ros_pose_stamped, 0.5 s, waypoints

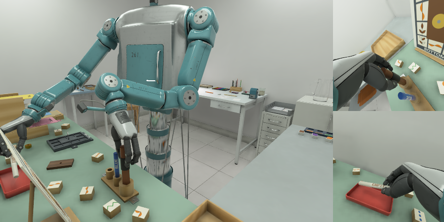R 567 -236 90, 32 43 -85, 94 -28 21, 8, tips 15 35 125, 21 57 126, 4 59 125. L 441 167 128, 0 0 -100, -27 -96 0, 31, tips 15 -24 124, 24 -70 126, 7 -70 125. Base. Camera 803 512 417, -83 -48 -28, -50 87 1
right_pose: {position: {x: 0.5667, y: -0.2356, z: 0.0904}, orientation: {x: -0.755, y: -0.594, z: -0.268, w: 0.074}}
right_gripper: {position: 0.0077}
right_thumb: {thumb_x: 0.0153, thumb_y: 0.0351, thumb_z: 0.1249}
right_index: {index_x: 0.0214, index_y: 0.0569, index_z: 0.1255}
right_middle: {middle_x: 0.0044, middle_y: 0.0586, middle_z: 0.1246}
left_pose: {position: {x: 0.4410, y: 0.1669, z: 0.1277}, orientation: {x: 0.990, y: -0.139, z: 0.001, w: 0.000}}
left_gripper: {position: 0.0314}
left_thumb: {thumb_x: 0.0148, thumb_y: -0.0237, thumb_z: 0.1244}
left_index: {index_x: 0.0242, index_y: -0.0698, index_z: 0.1256}
left_middle: {middle_x: 0.0067, middle_y: -0.0703, middle_z: 0.1253}
base: {forward: 0.0000, left: 0.0000, turn_left: 0.000}

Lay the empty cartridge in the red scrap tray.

right_pose: {position: {x: 0.5664, y: -0.2352, z: 0.0911}, orientation: {x: -0.755, y: -0.594, z: -0.268, w: 0.074}}
right_gripper: {position: 0.0000}
right_thumb: {thumb_x: 0.0177, thumb_y: 0.0461, thumb_z: 0.1219}
right_index: {index_x: 0.0207, index_y: 0.0483, index_z: 0.1217}
right_middle: {middle_x: 0.0045, middle_y: 0.0559, middle_z: 0.1234}
left_pose: {position: {x: 0.4401, y: 0.1663, z: 0.1278}, orientation: {x: 0.987, y: -0.158, z: 0.001, w: 0.000}}
left_gripper: {position: 0.0161}
left_thumb: {thumb_x: 0.0149, thumb_y: -0.0317, thumb_z: 0.1245}
left_index: {index_x: 0.0242, index_y: -0.0597, index_z: 0.1257}
left_middle: {middle_x: 0.0067, middle_y: -0.0619, middle_z: 0.1254}
base: {forward: -0.0006, left: 0.0003, turn_left: 0.000}
